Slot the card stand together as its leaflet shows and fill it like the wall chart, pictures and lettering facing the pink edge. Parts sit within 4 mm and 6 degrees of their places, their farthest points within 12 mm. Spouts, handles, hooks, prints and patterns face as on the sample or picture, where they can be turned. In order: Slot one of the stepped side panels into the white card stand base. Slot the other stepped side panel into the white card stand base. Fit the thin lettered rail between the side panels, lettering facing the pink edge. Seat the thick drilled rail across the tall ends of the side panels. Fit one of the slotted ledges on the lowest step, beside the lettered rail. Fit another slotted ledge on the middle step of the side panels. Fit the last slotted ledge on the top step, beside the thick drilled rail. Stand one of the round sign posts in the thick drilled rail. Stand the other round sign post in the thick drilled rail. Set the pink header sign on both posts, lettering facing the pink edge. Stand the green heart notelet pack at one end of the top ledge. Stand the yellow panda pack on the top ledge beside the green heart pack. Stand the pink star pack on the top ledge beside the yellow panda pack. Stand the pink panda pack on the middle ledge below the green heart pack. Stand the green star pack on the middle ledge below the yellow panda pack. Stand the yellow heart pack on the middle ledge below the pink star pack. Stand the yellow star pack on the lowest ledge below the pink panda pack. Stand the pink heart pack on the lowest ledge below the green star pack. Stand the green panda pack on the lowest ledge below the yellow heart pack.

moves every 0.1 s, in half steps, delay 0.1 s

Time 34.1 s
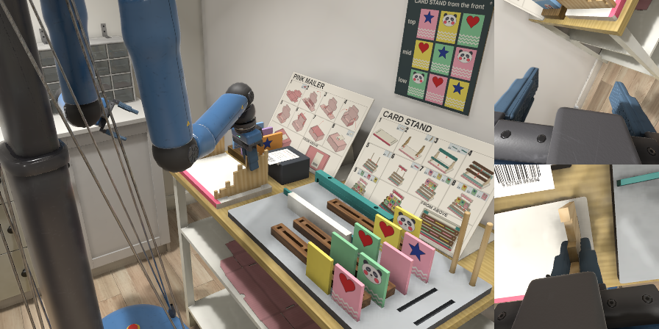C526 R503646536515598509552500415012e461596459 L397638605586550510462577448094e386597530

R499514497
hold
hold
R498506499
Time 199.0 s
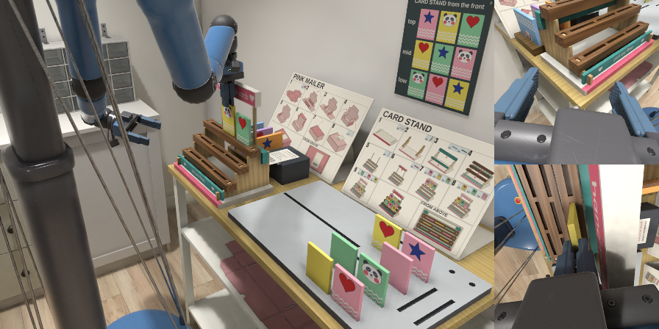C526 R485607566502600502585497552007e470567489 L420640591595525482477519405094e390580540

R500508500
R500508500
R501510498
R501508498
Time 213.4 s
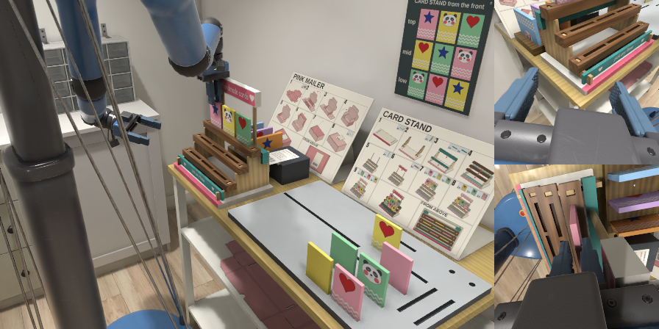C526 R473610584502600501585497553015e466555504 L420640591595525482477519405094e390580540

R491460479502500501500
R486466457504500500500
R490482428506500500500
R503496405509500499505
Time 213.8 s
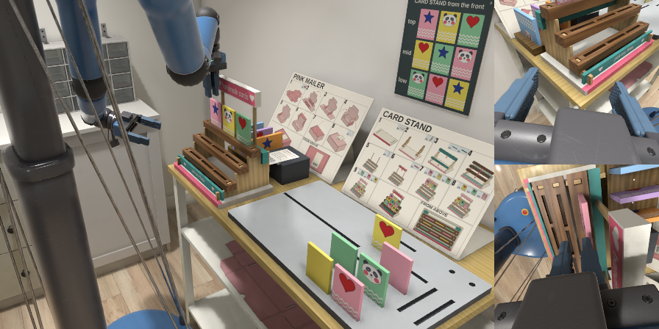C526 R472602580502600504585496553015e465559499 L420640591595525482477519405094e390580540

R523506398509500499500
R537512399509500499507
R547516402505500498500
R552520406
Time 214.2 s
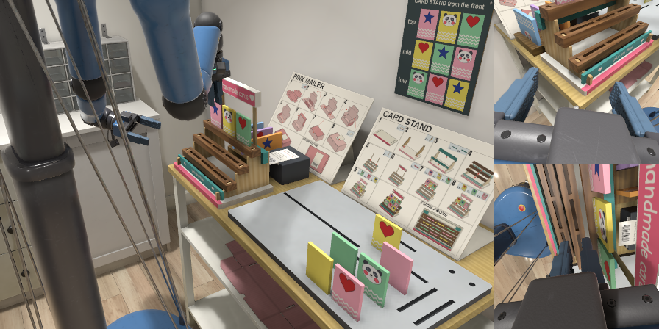C526 R477603556503599512585491552020e465573478 L420639591595525482477519405094e390580540

R557520408
R563520410499500497500
R564520413
R566518413497502497500
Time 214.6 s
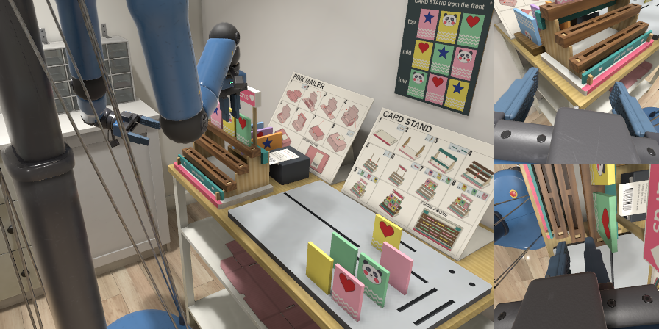C526 R490608535504599512585490552022e466579459 L420640591595525482477519405094e390580540

R568518414
R567520416496500499500
R569520417494500500500
R571518417492500499500
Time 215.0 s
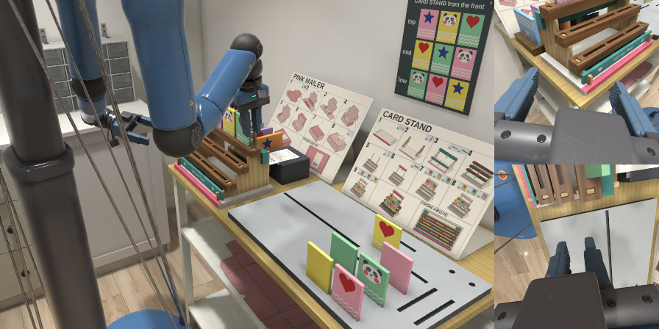C526 R505612516505599510585491552022e465581447 L420639591595525482477519405094e390580540

R571518417492500499500
R571520417493500502500
R572520416493500502500
R572518416492502504500
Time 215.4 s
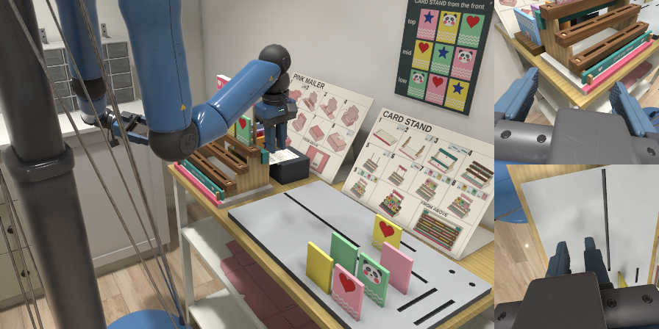C526 R520616498504600505585494552022e463582442 L420640591595525482477519405094e390580540

R573518418492502504500
R572518420494500504500
R573520418
R573520418497500501500
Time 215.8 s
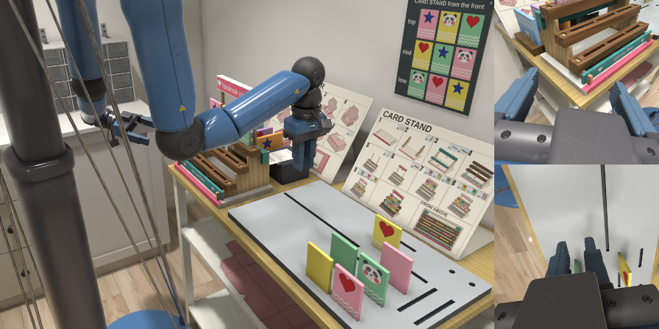C526 R536620480500600501585499552022e467581443 L420640591595525482477519405094e390580540

R575518419
R575518419
R573518418
R573518416
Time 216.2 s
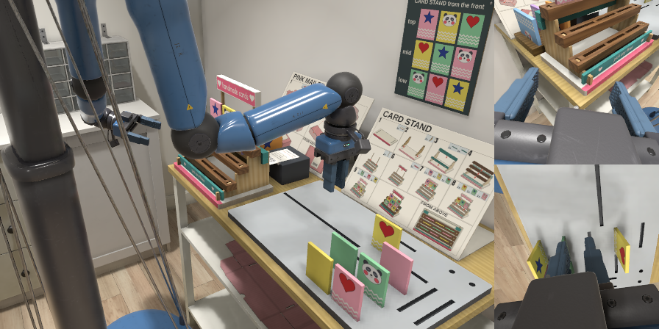C526 R552624462499600501585500552022e474581443 L420640591595525482477519405094e390580540

R572520416
R569522417
R569524417496500499500
R564528419
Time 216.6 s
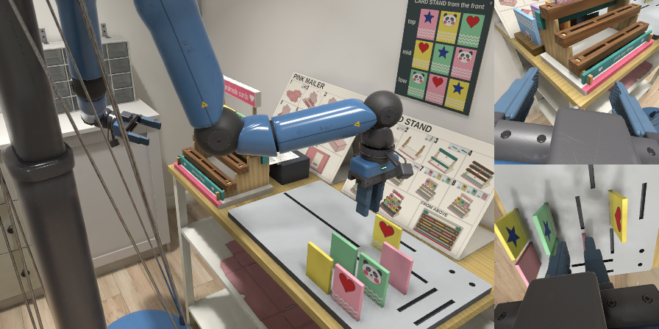C526 R567629443499600501585500552022e486578441 L420640591595525482477519405094e390580540

R553532430
R541534447
R524532468
R512524485
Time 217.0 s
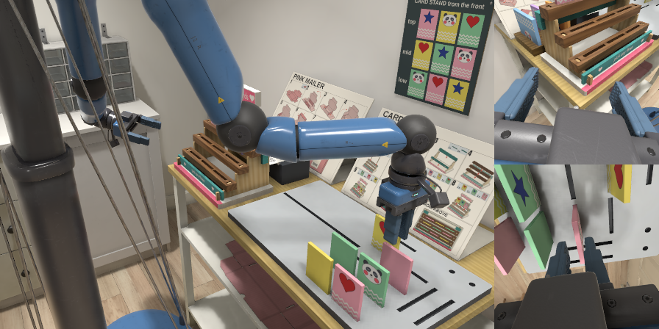C526 R577635430499600500585500552022e497574437 L420640591595525482477519405094e390580540

R504512495
hold
hold
R503508499
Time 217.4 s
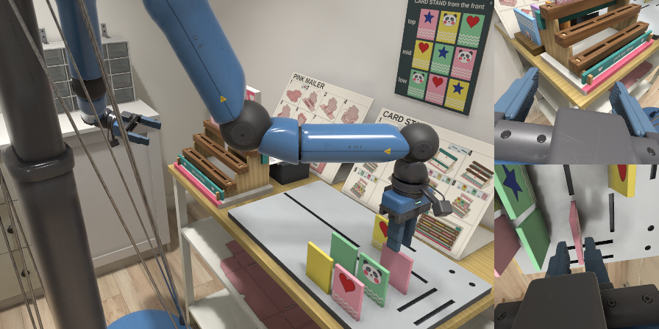C526 R578639428500600500585500552022e499573436 L420640591595525482477519405094e390580540

R503520499
R501530498
R500534500
R500528500
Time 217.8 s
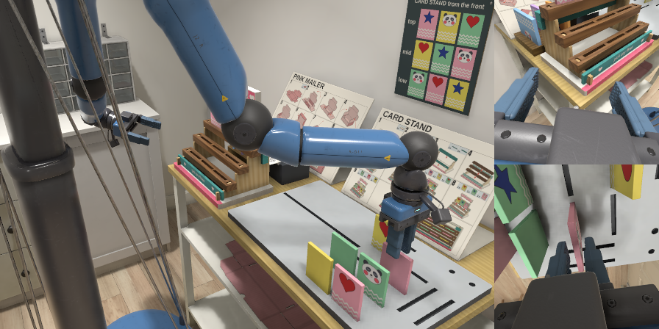C526 R578644428500600500585500552022e500573436 L420640591595525482477519405094e390580540

R500520500
R498510499
hold
hold
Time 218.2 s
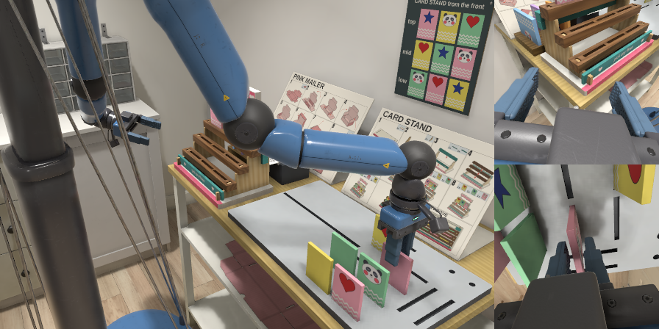C526 R578648428500600500585500552022e501572436 L420640591595525482477519405094e390580540

R500500500500500500485
hold
hold
hold
hold
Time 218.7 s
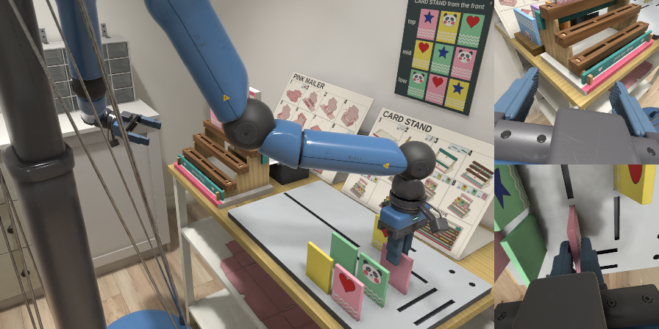C526 R578648428500600499585500552008e500573436 L420640591595525482477519405094e390580540

hold
R500496500
R500486500500500500497
R499474502
R496462505
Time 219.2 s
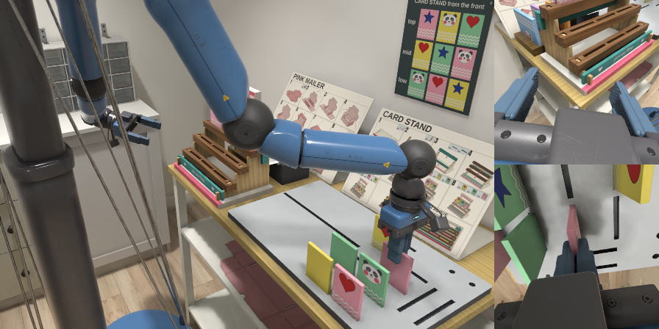C526 R578647428500600499585500552007e500573436 L420640591595525482477519405094e390580540

R494452511500502500500
R485452531502512501500
R473460550502522501500
R469472555500530500500
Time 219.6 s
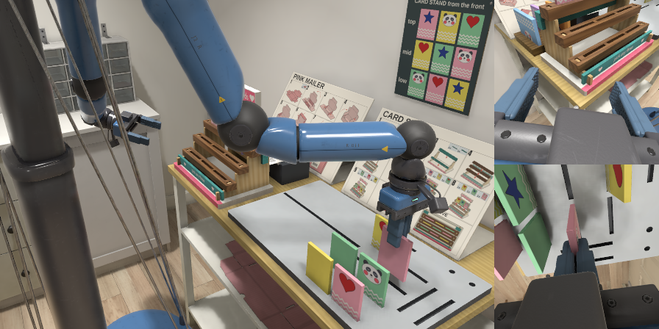C526 R577637431500600500587500548007e497574437 L420639591595525482477519405094e390580540

R471478551500536500500
R469484548499538502500
R468488548499538502500
R466488545500538500500
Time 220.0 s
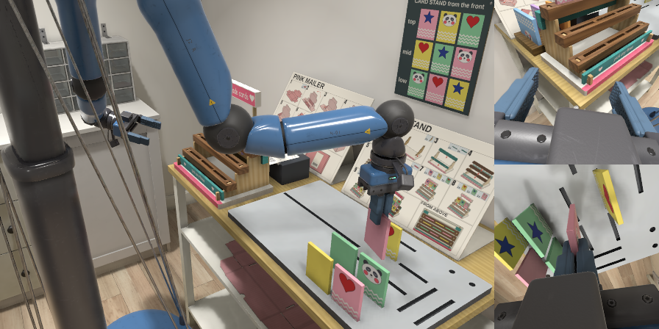C526 R571632442500600500596500528007e490577441 L420640591595525482477519405094e390580540

R464488544502538501500
R464490544502536501500
R464490546500536500500
R463492544500538500500
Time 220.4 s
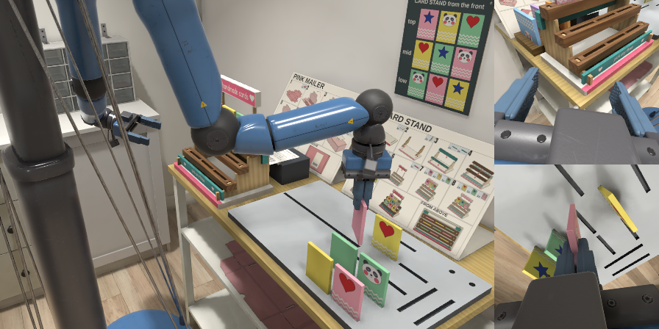C526 R562629453500600500600500495007e483579443 L420640591595525482477519405094e390580540

R463492542502538501500
R461492543502538501500
R463490544500538500500
R461492541500538500500
